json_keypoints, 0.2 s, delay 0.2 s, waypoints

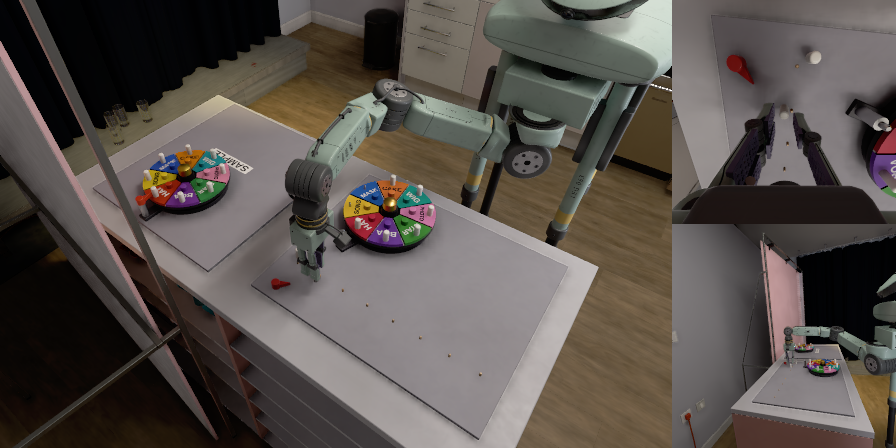R 765 -237 63, 0 0 -100, -100 -8 0, 24. Base. Camera 1236 188 855, -55 -42 -72, -60 80 -1
{"arm": {"points": [764.7, -237.5, 182.9, 786.5, -235.7, 62.9, 743.0, -239.3, 62.9]}, "base": [0.0, 0.0, 0.000]}

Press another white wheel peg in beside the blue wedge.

{"arm": {"points": [764.7, -236.6, 156.6, 786.6, -235.1, 36.6, 743.1, -238.7, 36.6]}, "base": [0.2, -0.2, -0.001]}
